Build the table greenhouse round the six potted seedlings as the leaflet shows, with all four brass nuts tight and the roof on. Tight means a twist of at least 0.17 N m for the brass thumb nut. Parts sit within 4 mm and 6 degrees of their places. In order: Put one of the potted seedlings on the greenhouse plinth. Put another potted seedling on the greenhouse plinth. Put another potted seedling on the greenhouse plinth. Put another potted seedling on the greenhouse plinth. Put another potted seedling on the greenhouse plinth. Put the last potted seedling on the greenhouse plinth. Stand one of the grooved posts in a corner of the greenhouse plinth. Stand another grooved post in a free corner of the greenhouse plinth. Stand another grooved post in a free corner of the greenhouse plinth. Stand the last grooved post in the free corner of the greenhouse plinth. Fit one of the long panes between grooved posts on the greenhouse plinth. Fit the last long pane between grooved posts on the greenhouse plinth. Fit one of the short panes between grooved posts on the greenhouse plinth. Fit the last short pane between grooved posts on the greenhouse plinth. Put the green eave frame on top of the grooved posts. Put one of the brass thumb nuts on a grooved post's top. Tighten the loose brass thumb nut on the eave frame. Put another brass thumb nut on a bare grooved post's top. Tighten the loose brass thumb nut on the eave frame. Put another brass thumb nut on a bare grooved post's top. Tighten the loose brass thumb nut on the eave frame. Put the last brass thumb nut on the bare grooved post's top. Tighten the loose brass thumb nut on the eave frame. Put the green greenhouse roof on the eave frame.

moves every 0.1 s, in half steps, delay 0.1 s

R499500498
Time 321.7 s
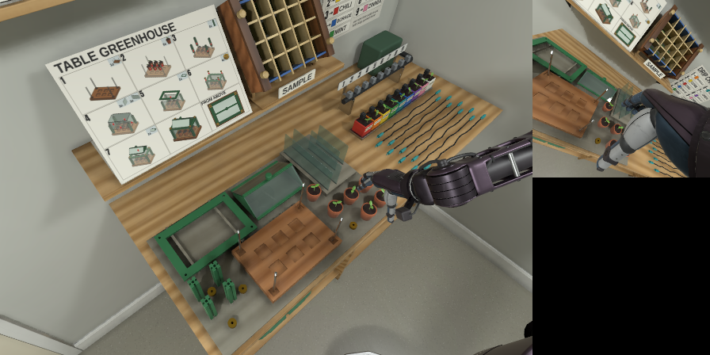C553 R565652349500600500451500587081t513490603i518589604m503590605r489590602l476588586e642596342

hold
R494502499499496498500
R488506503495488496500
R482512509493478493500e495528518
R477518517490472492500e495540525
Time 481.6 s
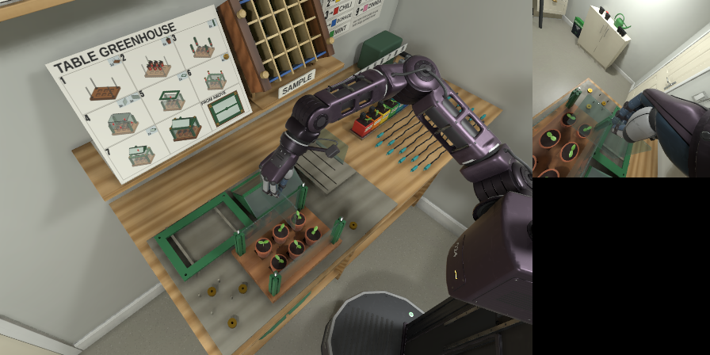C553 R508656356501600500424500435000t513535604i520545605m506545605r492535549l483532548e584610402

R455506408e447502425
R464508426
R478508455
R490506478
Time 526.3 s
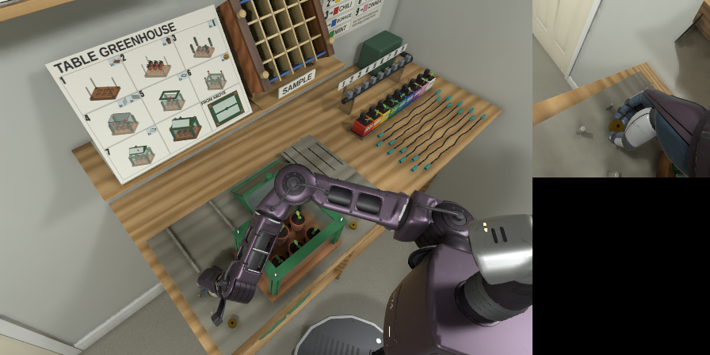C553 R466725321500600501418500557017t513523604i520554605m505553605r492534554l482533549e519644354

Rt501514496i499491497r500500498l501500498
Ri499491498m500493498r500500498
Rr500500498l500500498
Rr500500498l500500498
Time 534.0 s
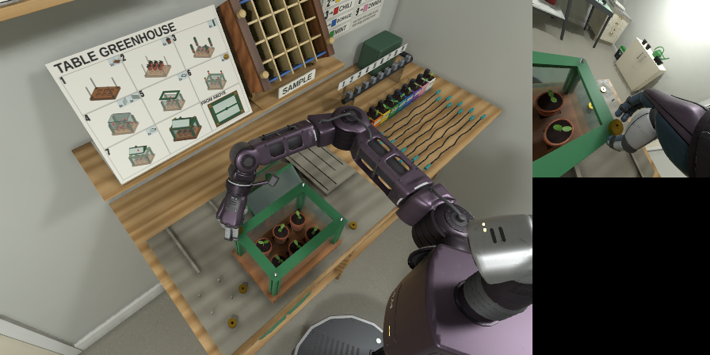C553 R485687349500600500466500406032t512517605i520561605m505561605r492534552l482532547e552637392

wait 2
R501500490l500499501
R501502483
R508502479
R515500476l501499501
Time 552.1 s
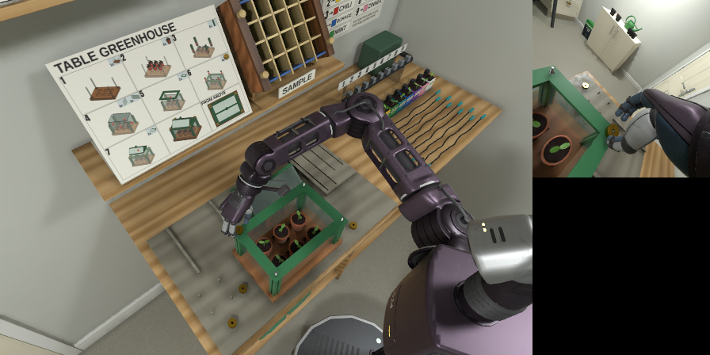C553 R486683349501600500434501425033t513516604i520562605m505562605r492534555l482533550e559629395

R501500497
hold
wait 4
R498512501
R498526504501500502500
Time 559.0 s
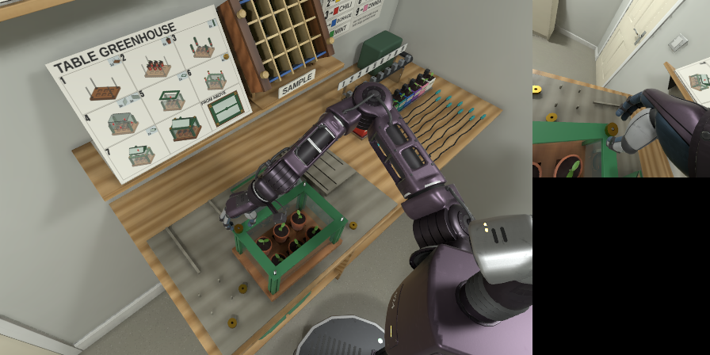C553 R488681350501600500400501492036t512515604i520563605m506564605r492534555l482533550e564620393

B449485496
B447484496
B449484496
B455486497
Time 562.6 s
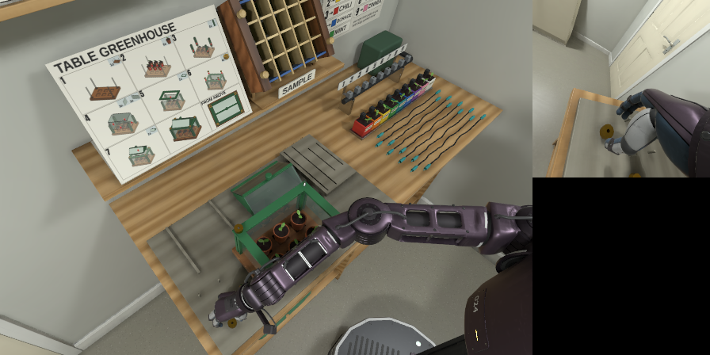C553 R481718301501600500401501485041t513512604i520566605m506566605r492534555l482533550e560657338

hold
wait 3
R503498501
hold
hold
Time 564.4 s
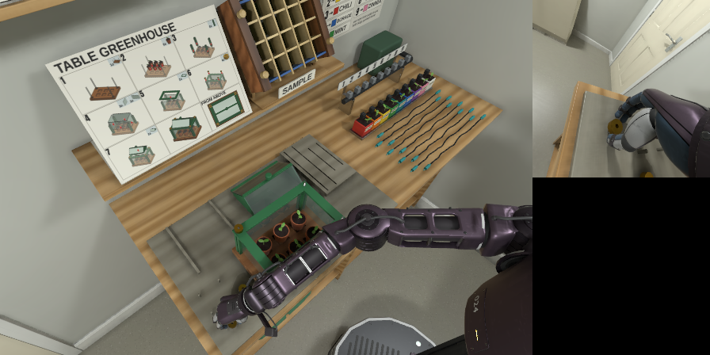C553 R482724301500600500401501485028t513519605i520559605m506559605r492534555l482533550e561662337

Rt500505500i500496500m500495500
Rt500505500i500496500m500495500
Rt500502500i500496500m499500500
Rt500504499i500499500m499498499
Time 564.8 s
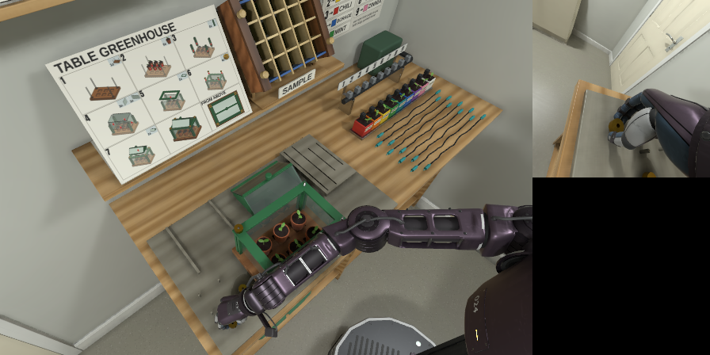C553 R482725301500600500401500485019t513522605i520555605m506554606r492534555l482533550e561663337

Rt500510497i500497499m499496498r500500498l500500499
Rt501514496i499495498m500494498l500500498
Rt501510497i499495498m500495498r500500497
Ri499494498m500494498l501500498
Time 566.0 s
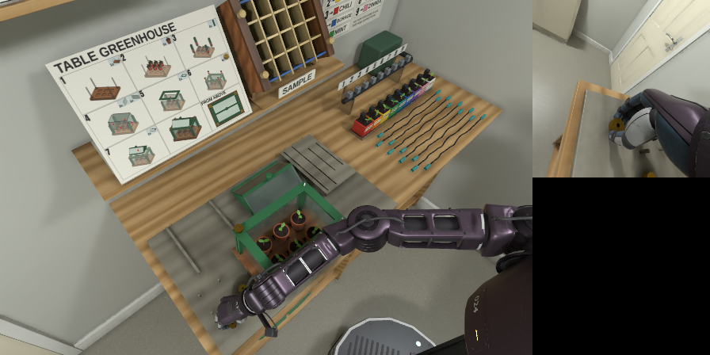C553 R482725301500600500401500485017t513524604i520554605m505553605r492534549l482533544e561663337

R502440499
R502418499
R502396499
R504386500500498500500i499493499r499501499l500501499
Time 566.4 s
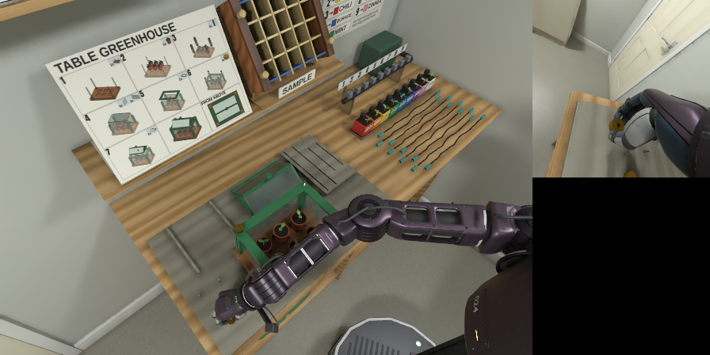C553 R481712301500600501401500485016t513524604i520554605m505553605r492535547l482534543e560657341

R510380505500490500500t501513497m500494498
R520386513499478498500t501514496i499492498
R535404525499462498500m500493497r500501500
R546428535500450500500
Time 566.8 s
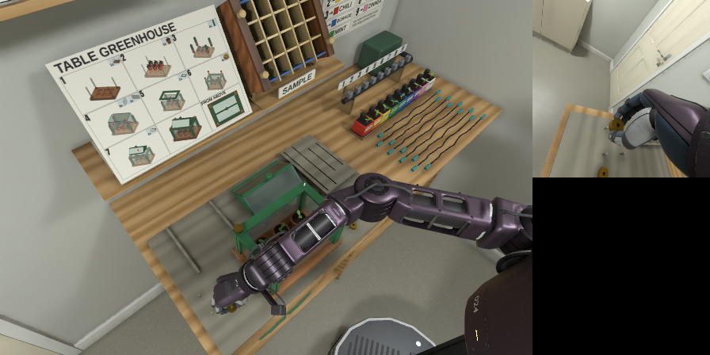C553 R484689303500600500403500475016t513524604i520554605m505552605r491535547l482535542e561646347

R552456540500442500500
R553474542500440500500
R555490541499440498500
R554500539499440498500
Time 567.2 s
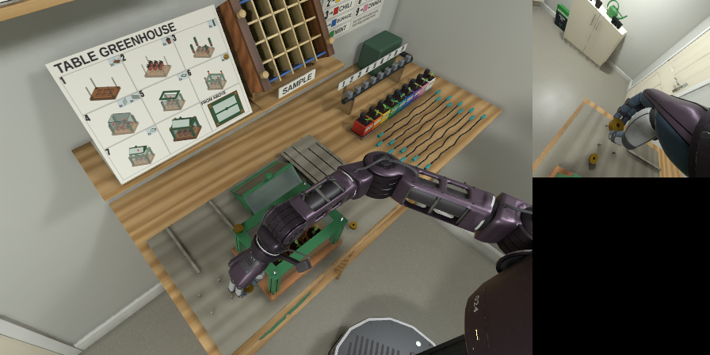C553 R494680311499600500420500440016t513524604i520554605m505552605r492536547l482535542e567643361

R554504539499440498500e524518537
R553506538500442500500e524512534
R545508533500450500500
R536512527499460498500
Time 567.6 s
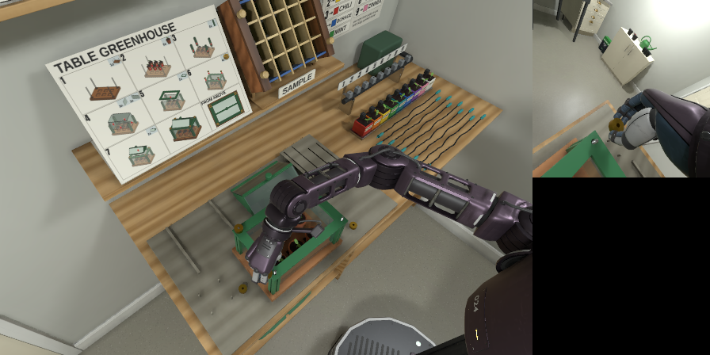C553 R505681319499600500449500414016t513524604i520554605m505552605r492536547l482535542e572646369

R524514515499474498500
R513514506502486499500
R504508500502494499500
hold
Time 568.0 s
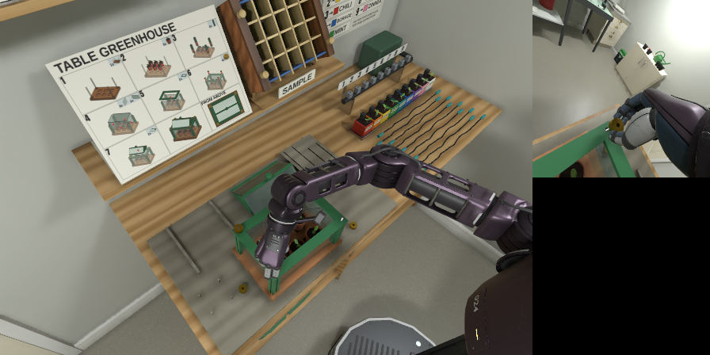C553 R509683322500600500464500407016t513524604i520554605m505552605r492536547l482535542e574649372

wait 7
R502500496
hold
hold
hold
hold
R501500497
R501502497
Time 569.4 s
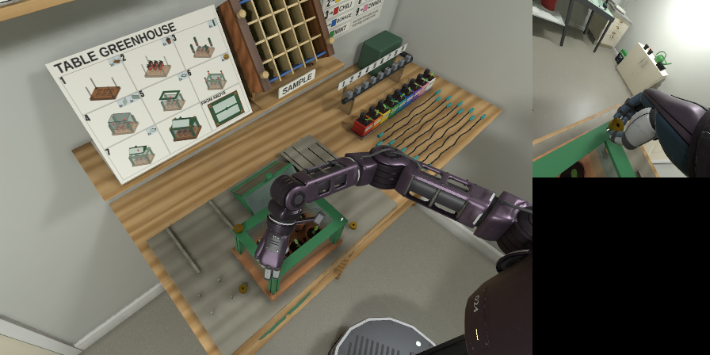C553 R509684322500600500464500407016t513524604i520554605m505552605r492536547l482535542e574649372

R501504497
R501506497
hold
R502504496
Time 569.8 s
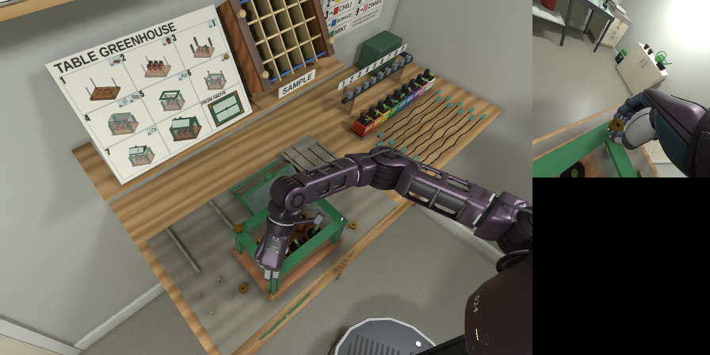C553 R508685322500600500464500407016t513524604i520554605m505552605r492536547l482535542e574650371

R502506496
R501506497
R501506497
R501506497
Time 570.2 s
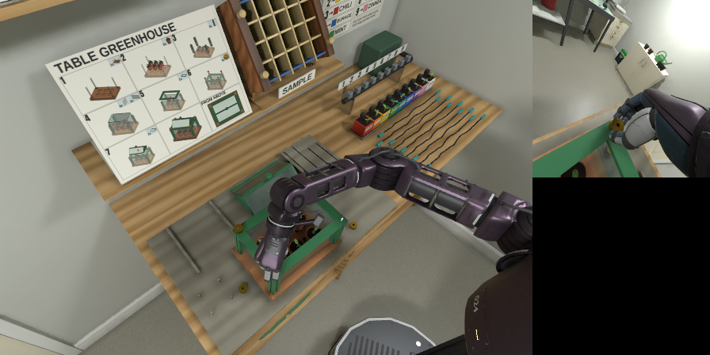C553 R508686322500600500464500407016t513524604i520554605m505552605r492536547l482535542e574650371

Rt502514496i499491497m500494498
hold
hold
hold
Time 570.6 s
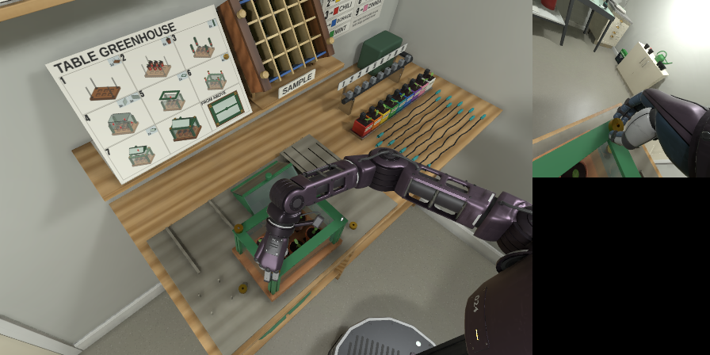C553 R508687322500600500464500407016t513524604i520554605m505552605r492536547l482535542e574651371

R502502496
R503506498
hold
hold
R502498496
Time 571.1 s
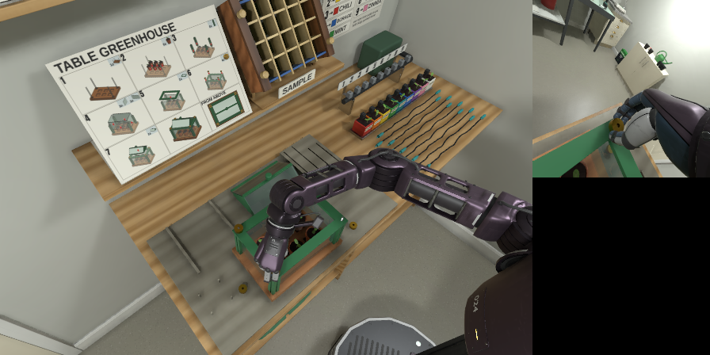C553 R508688322500600500464500407016t513524604i520553605m505552605r492536547l482535542e574651371

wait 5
R503498498t502509498i499495499m500496499
R503496498t500502500i500499500m500499500
Rt500498500i500502500m500502500
Rt500496500i500504500m500504500
Rt500494500i500507500m500508500r500499501l500499501
Rm500508500l501498502
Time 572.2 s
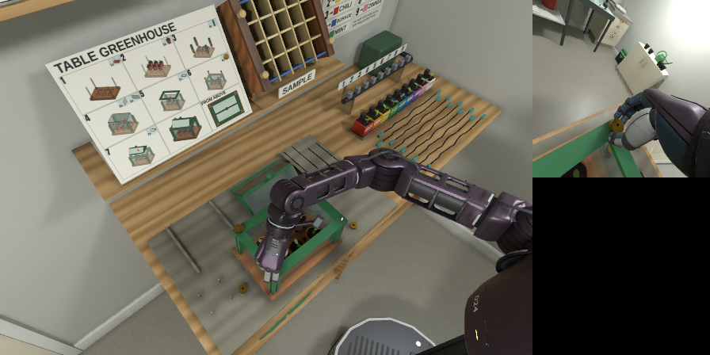C553 R509687322500600500464500407023t513521605i520557605m505556606r492536547l482535542e574651371

Rt500497500i500503500m500505500r500498505l500499503
hold
Rl500499502
hold
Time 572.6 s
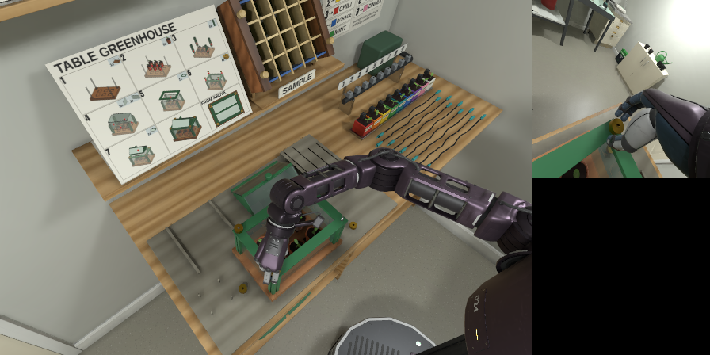C553 R509687322500600500464500407032t512517605i520561605m505562606r492534551l482534545e574651371

hold
Rl501499501
hold
Rl501499501
hold
Rl500499501
hold
Rl501499501
Rl501499501
Rl501499501
Rl501499501
R499500491l501499501
R498502482503500501500l501499502
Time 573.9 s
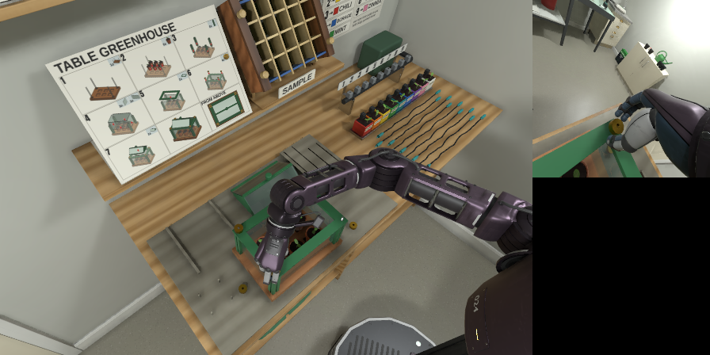C553 R509687322500600500464500407032t512517605i520561605m505562606r492534552l483530549e574651371

R504502476
R513500473
R514498470
R506500465
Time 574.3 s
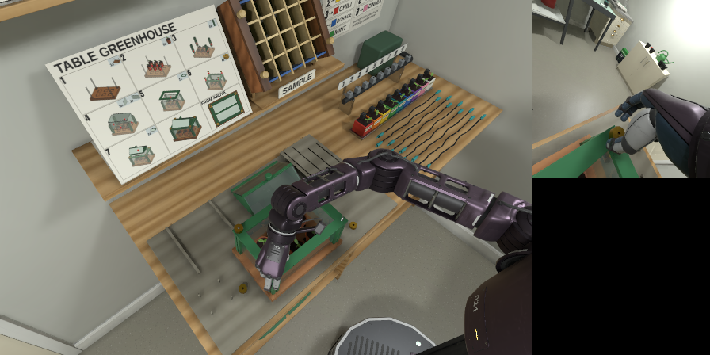C553 R510688318500600501464501407036t511512605i520561605m505562606r492534552l484529550e574651370

R492500465
R478500469
R470498483
R468498499
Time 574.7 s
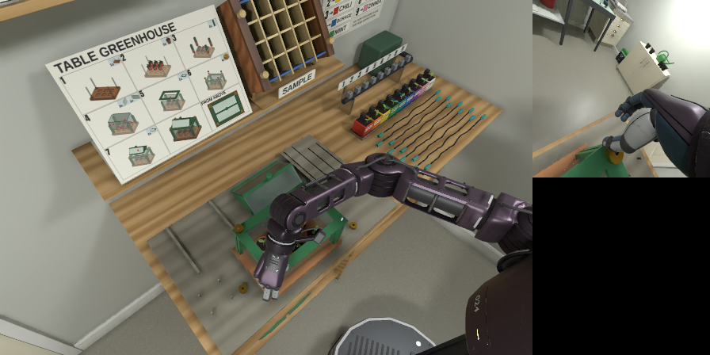C553 R508688313500600501464501407035t517514605i520561605m505562606r492534552l484529550e571651367

R473500517
R482500528
R497500533500500500500
R512502533
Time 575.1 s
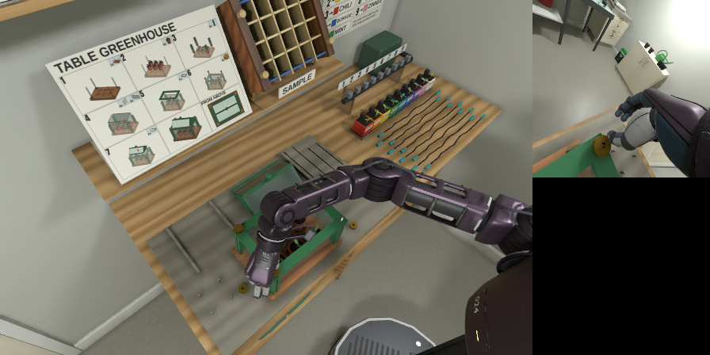C553 R503687315500600501464501407025t514524604i520561605m505562606r492534552l484529550e569651364

R524502527
R534500516
R535500499
R533500481
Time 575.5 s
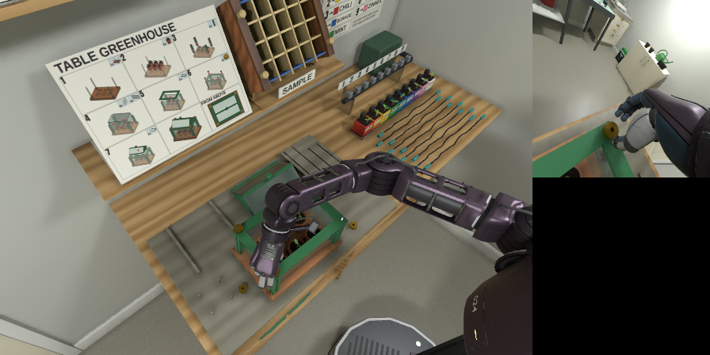C553 R507688320500600501464501407031t506518604i520561605m505562606r492534552l484529550e572651369

R520500468t506501500e502494503
R505500463e492492491
R489500464e484496479
R477500472
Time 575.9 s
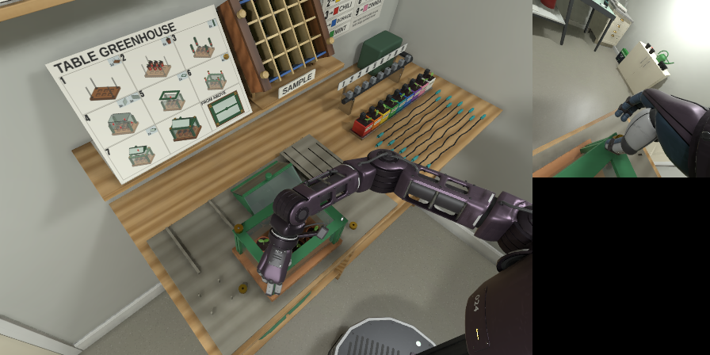C553 R510688315500600501464501407037t513511605i520561605m505562606r492534552l484529550e573651370

R471498485
R469498501
R473500517
R482500528
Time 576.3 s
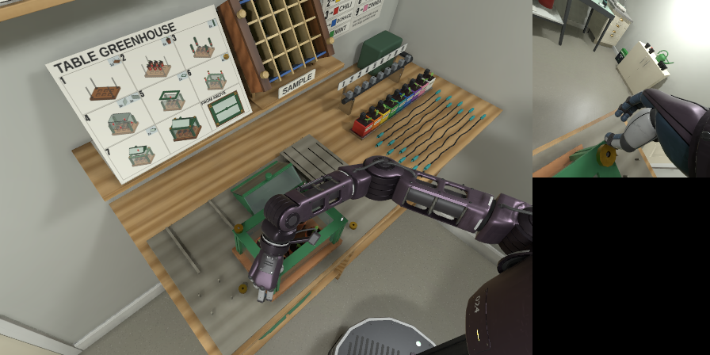C553 R505688313501600501464501407029t517519604i520561605m505562606r492534552l484529550e569651365

R497500533
R512502533
R523502525
R533502515
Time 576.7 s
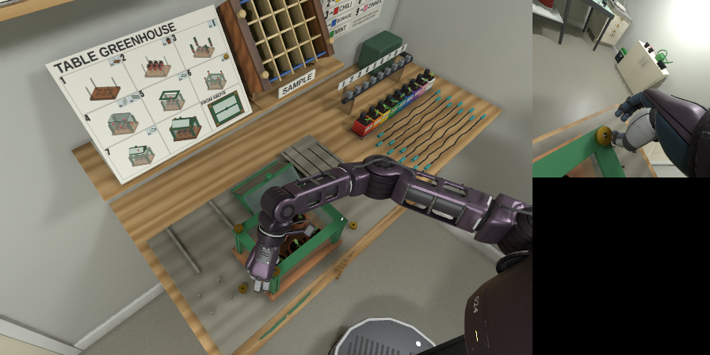C553 R504688318500600501464501407023t510525603i520561605m505562606r492534552l484529550e570651366

R535500499
R534500483
R521500470
R507500462
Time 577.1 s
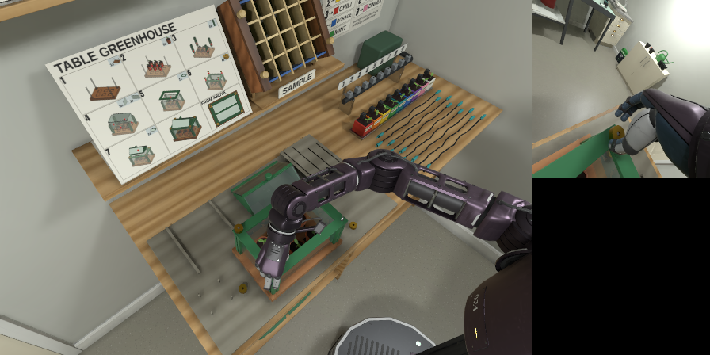C553 R510688319500600501464501407036t509513604i520561605m505562606r492534552l484529550e574652370

R489500464
R479500471
R471500485
R468500499
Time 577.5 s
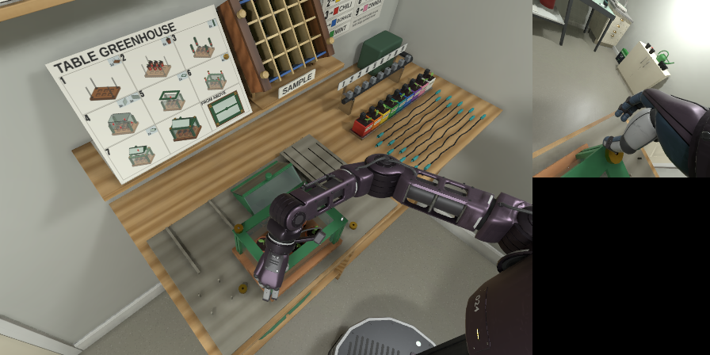C553 R508688313501600501464501407035t517514605i520561605m505562606r492534552l484529550e571652367

R472500516
R482500528
R497500533
R512500533
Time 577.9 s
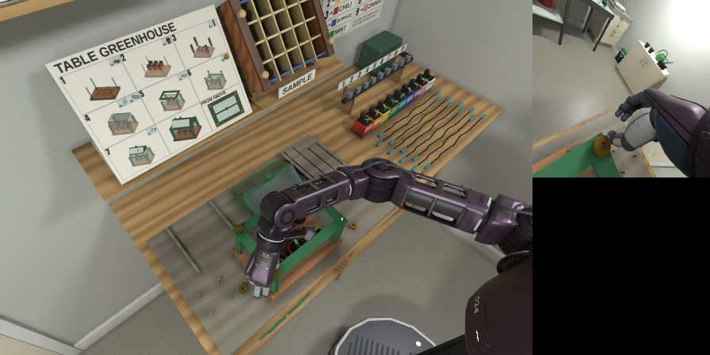C553 R503688315500600501464501407025t514524603i520561605m505562606r492534552l484529550e569651364

R523502525e519496530
R533502515e523500533
R535500499e519500526
R534500483e512504516
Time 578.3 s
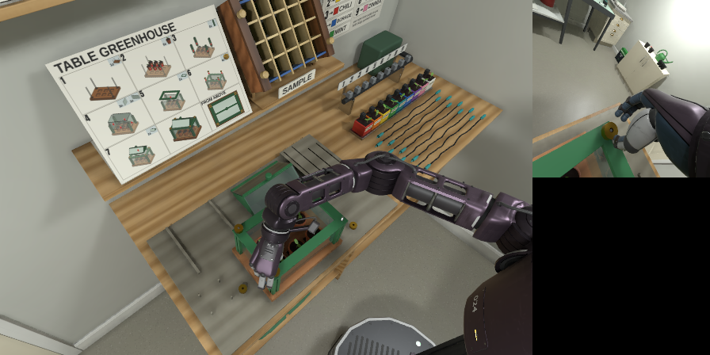C553 R507688320500600501464501407030t505519603i520561605m505562606r492534552l484529550e572651369

R521498470
R506500461
R489500464
R477500472
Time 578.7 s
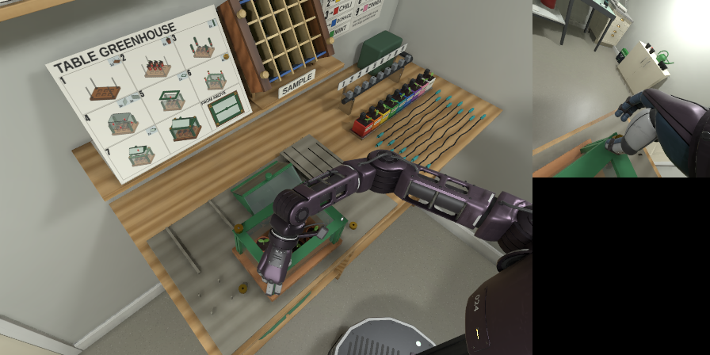C553 R510688315500600501464501407037t513512605i520561605m505562606r492534552l484529550e573651370

R471500485
R468500499
R472500516
R482500528
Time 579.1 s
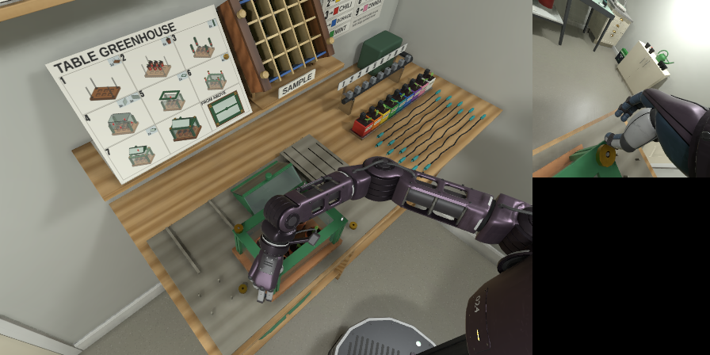C553 R505688313501600501464501407030t517519604i520561605m505562606r492534552l484529550e569651365

R497500533
R513500535
R524502527
R535502518
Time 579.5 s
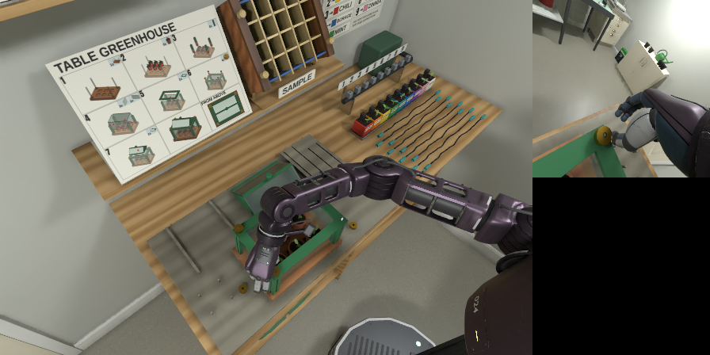C553 R504688319500600501464501407024t510524603i520561605m505562606r492534552l484529550e570651366

R532502513
R523500509
R509498504
hold
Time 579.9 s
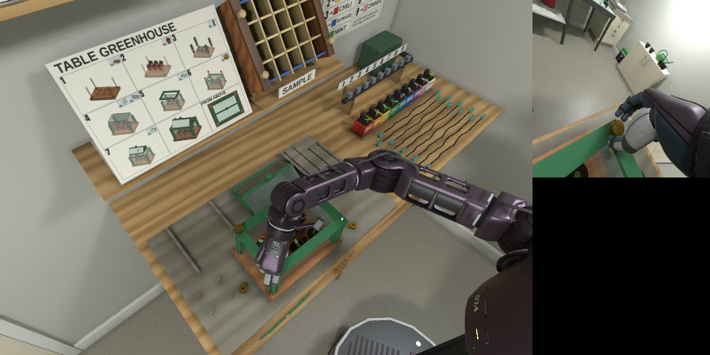C553 R509688322500600501464501407032t512517604i520561605m505562606r492534552l484529550e574652371

hold
hold
hold
hold
hold
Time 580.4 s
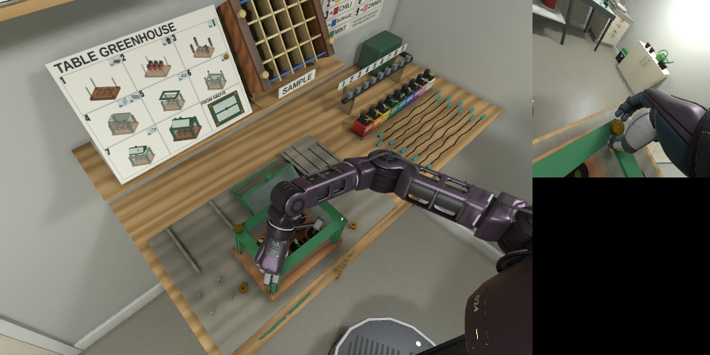C553 R509688322500600501464501407032t512517604i520561605m505562606r492534552l484529550e574652371

R502500499500504500500t500505500i500495500m500494500r500500503l499504500
R502500499498508501500
R502500499498510501500i500494500m500494500
R501498497500510500500t500504500i500494500m500494500
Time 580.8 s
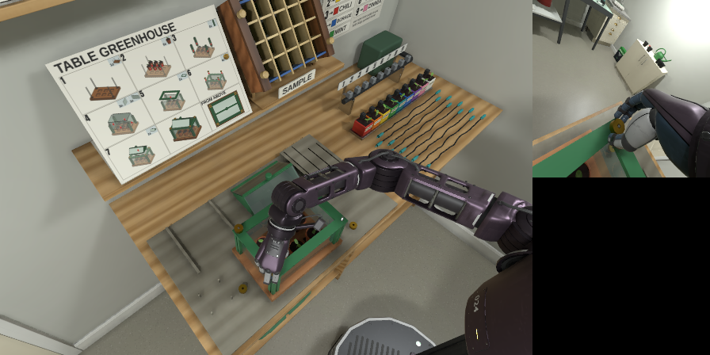C553 R509688322500600500461500408023t512521604i520557605m505557606r492534555l482532550e575652372

R501498497500510500500t500504500i500494500m500494499
R501500497500516500500t500504500i500496500m500499499
R502500499502548499500t501510497i499495498m500494497r500500499l500500499e517486523
R502500499502584499500t503522492i498490496m499489495r500500497l500500498
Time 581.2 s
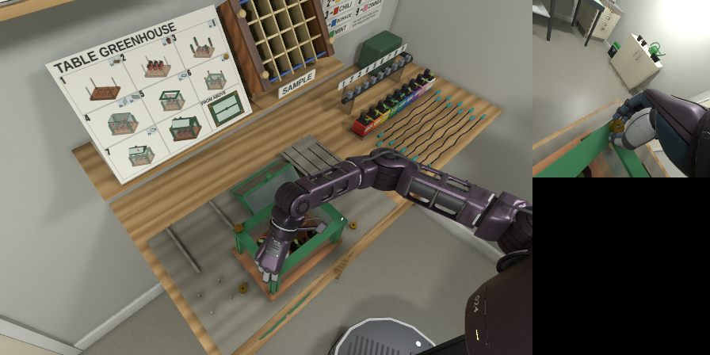C553 R509688322500600500451500413019t512522605i521553606m505554606r492534555l482533550e576652373

R502500496501602502500t504530487i497484493m499485493
R502498496499608503500t504528488l501500498e504490507
R501498494498612501500i497483493m500485493r500500498l501501498
R500498496498616501500t505527488r500500498e472468471
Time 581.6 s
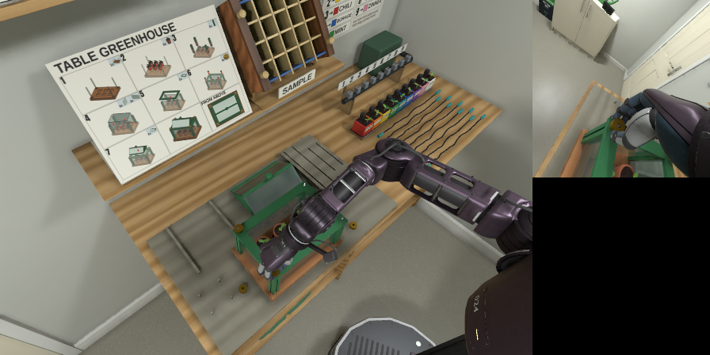C553 R509689322501600501407501465015t511525604i521553605m505553605r492534552l482533548e579649377

R500498496500620500500i496484494r500500498l500500498
R500498493500622500500
R500500493502620499500t507528487r500500498l500500498e447348394
R501500497502620499500e453340364
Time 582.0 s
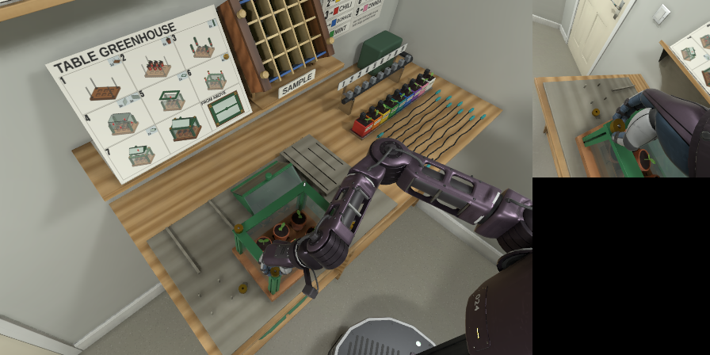C553 R508689322501600499410501543014t507525604i521551605m507554605r492534550l482533546e571640369

R502498499504624500500t512528488m497483493r500501498l500501498e465382345
R503498501503624498500e474426341
R502496499503596501500t513528488e484462375
R501496497501550502500
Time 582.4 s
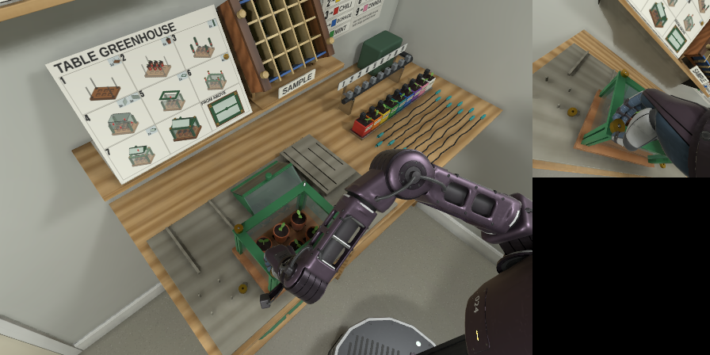C553 R508689322501600500470500595014t508525604i521551605m506553605r492535548l482534544e564616341

Rt512526489i497486495m499485493r500501499l500501499
Rt513529487i497485494m499484492
hold
Rt510521492i497489496m499489495
R501498497500496500500t503506499i498497499m499496499
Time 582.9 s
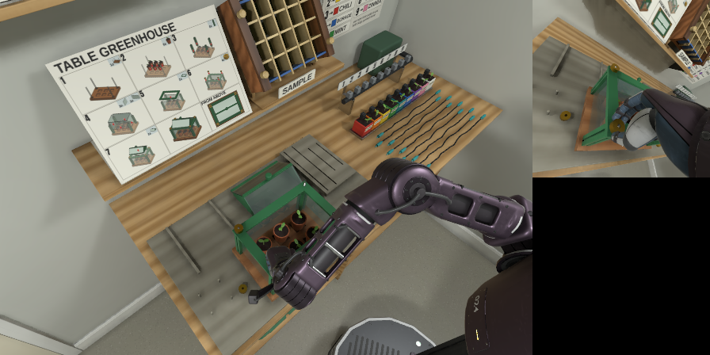C553 R508689322500600501482499598014t509525604i522551605m506553606r492536547l482535543e563614333

R501498497500492500500t500499500i499501500m500501500
R502498496500490500500t500497500i500504500m500503500
R502498496500480500500t501495500i500506500m500505500r500499501l500499501e503502524
R502498496500446500500t503494500i500508499m500506499l500498502e512498556
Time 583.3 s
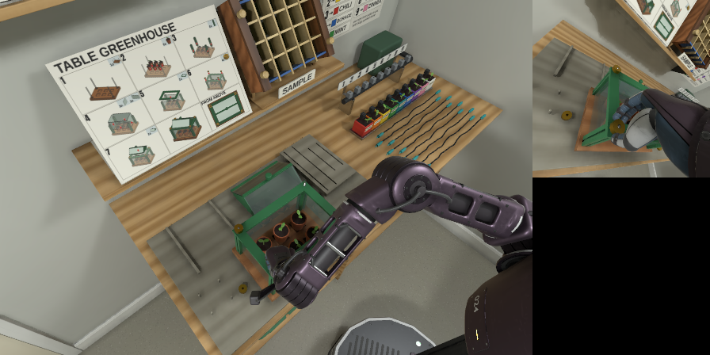C553 R508688322500600501478499598019t508523604i521553605m506555606r492536547l482535543e563614334

R502500499500410500500t503496501i499506500r500499505l501498503
R504500500499392498500t503499500i499503500m500502499l501499504e530490592
R505500497499386498500t502501500e534524616
R503498498498388501500m500499500l500500502e538546623
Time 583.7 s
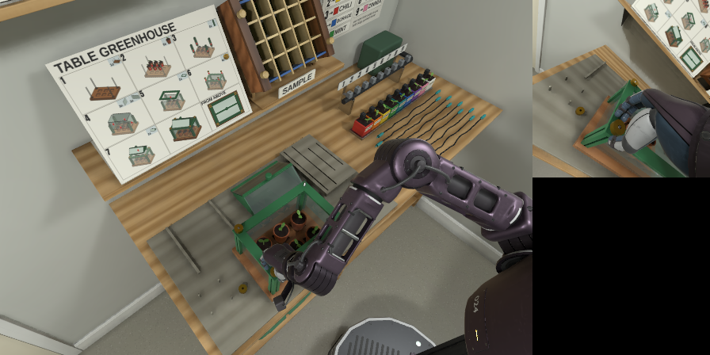C553 R508689322501600501432500573031t511518604i520561605m506561605r492534551l482533546e567612347

R500498500498388501500i500499500r500500502l500500501
R502500499500386500500l500500502
R503500498500390500500
R503500498498402501500r500500502
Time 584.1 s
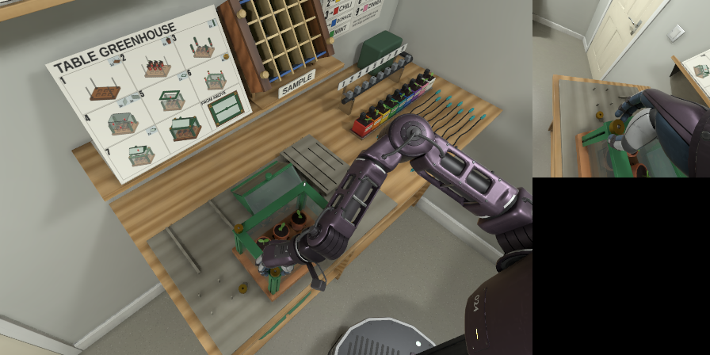C553 R509689322501600501400501504029t512519604i520560605m506560605r492534554l482533548e574619367

R499498498498412501500l500500501
R499498498498430501500
R499498498498460501500
hold
